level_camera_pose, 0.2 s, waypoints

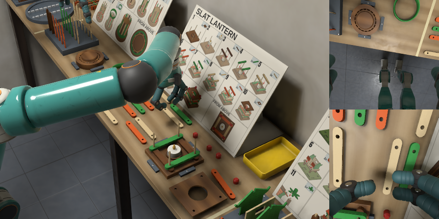R 10 893 1095, 0 100 -1, 71 0 71, 20, tips 0 -19 129, 12 18 131, -12 18 131. L -284 690 1327, 0 100 0, 63 0 -77, 126, tips 0 75 145, 12 -74 147, -12 -74 147. Base. Camera 953, 0 64 77, 100 0 0
R503723524500600499571500571020t500500500i500500500m500500500 L429673582500600500563500423126t500500500i500500500m500500500 B500500500

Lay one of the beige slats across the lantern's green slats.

R502728530500600500583500556020
